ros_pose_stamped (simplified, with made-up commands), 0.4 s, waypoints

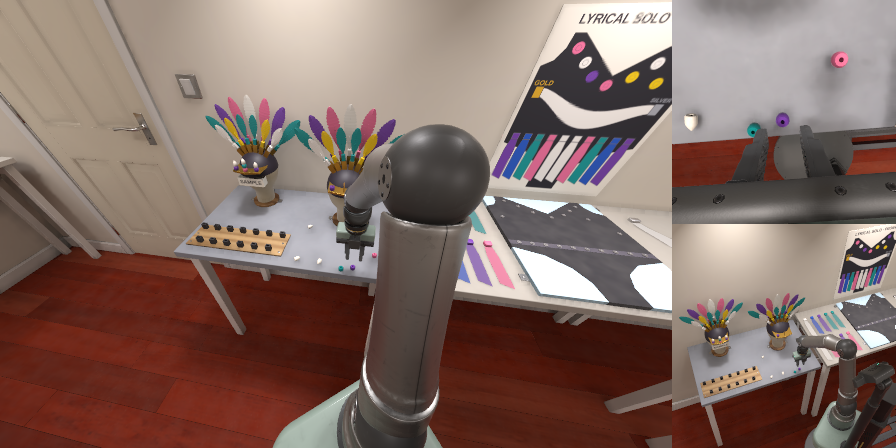R 418 -164 65, 0 0 -100, -59 -80 0, 32. Base. Head -27 40. Camera 8 111 612, 68 -35 -64, -45 -89 0
pose: {position: {x: 0.4182, y: -0.1641, z: 0.0651}, orientation: {x: 0.950, y: -0.313, z: 0.001, w: 0.001}}
gripper: {position: 0.0317}
base: {forward: 0.0000, left: 0.0000, turn_left: 0.000}
head: {pan: -0.472, tilt: 0.697}

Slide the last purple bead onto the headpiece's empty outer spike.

pose: {position: {x: 0.4195, y: -0.1621, z: 0.0141}, orientation: {x: 0.950, y: -0.313, z: 0.000, w: 0.001}}
